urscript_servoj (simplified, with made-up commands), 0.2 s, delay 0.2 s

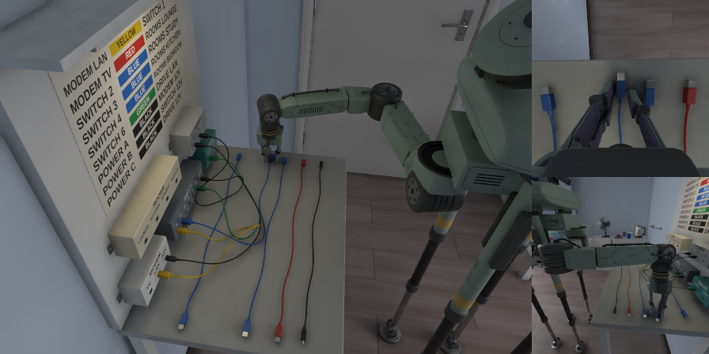R joints 78 97 -91 97 82 -94 111, 685 -320 23, -1 -26 -97, -100 2 0, 24. Torso joints 607. Base. Camera 530 758 894, 12 -74 -67, -99 -16 0
servoj([1.3585, 1.6899, -1.5862, 1.6989, 1.4398, -1.6354, 1.9287])
rq_move(203)
set_torso([0.607])
set_base([0.000, 0.000, 0.0000])

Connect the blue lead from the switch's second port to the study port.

servoj([1.3578, 1.6887, -1.5875, 1.6977, 1.4394, -1.6350, 1.9279])
rq_move(255)
set_base([0.000, 0.000, 0.0001])
